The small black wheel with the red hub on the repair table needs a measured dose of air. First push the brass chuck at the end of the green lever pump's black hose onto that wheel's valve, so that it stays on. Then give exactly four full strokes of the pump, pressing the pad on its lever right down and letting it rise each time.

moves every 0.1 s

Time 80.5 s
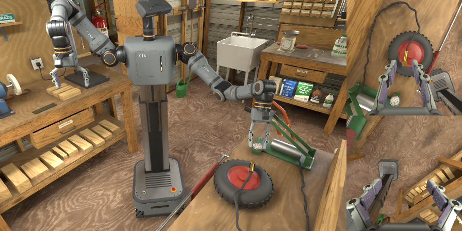C532 R391594471500600500401500489106e371526550 L585643433492591460402500521039e566627525

R500476501e502476497 L500475501e499476498
R499477501e501477497 L499477501e499477499
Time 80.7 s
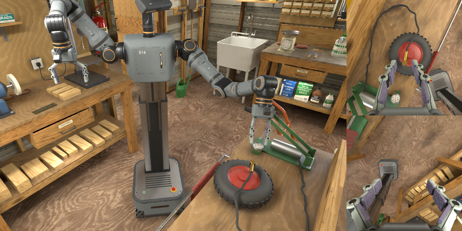C532 R391590471500600500401500489106e371522550 L585638433492591460402500521039e566622525

R499477501e501477498 L499477501e499477499
R499477502e501476498 L499477502e499477499
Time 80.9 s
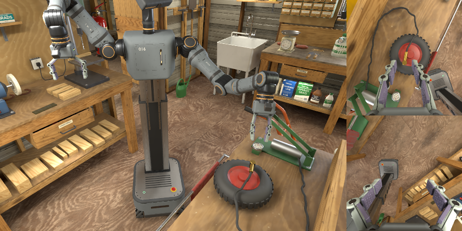C532 R391586471500600500401500489106e371517550 L585634433492591460402500521039e566618525

R499477502e501476498 L500476502e499476499
R499476502e501476498 L500475502e499476499
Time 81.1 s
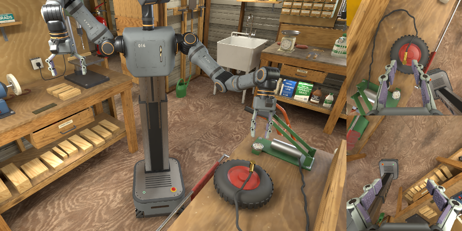C532 R391581471500600500401500489106e371513550 L585629433492591460402500521039e566614525

R500475501e502475498 L500475501e499475498
R500475501e502475498 L499475501e499475498
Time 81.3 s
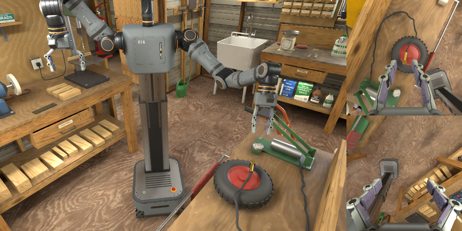C532 R391577471500600500401500489106e371508550 L585625433492591460402500521039e566609525

R500476501e502475497 L499475501e499475498
R499476502e501476498 L499475501e499476498
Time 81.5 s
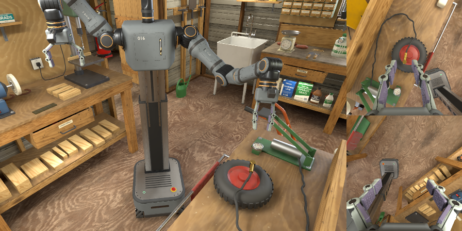C532 R391572471500600500401500489106e371504550 L585620433492591460402500521039e566604525

R499477502e501476498 L500476501e499476498
R499478502e500477497 L500478502e499477499
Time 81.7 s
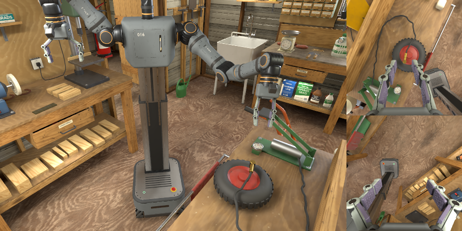C532 R391568471500600500401500489106e370499550 L585616433492591460402500521039e566600525

R499482501e499477496 L500481502e499478500
R499487501e499483496 L499486502e499483500
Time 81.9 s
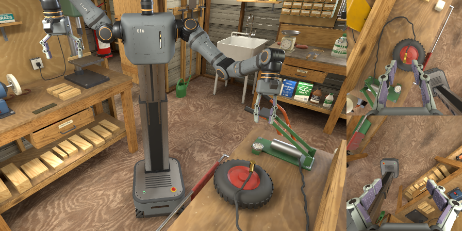C532 R391564471500600500401500489106e370495550 L585612433492591460402500521039e566596525

R500492501 L499492501
hold
